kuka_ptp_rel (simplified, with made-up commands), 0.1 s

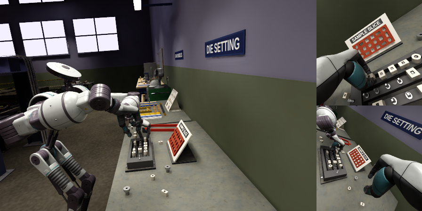R joints 122 69 -77 75 123 -73 -49, 775 -506 1183, 12 16 -98, 57 79 20, 16, tips 21 33 153, 23 84 155, 9 54 93. L joints 111 25 -89 111 45 -99 101, 707 -44 959, 3 1 -100, -95 -30 -3, 2, tips 21 -40 153, 24 -71 155, 9 -55 79. Torso joints 432. Base. Camera 1060 -1370 1497, -17 96 -22, 98 16 -8

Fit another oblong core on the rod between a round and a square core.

R: GRIP(15.6)
L: PTP_REL {A1 -0.32, A2 -0.06, A3 -0.15, A4 -0.13, A5 -0.33, A6 0.09, A7 0.21}
L: GRIP(0.6)
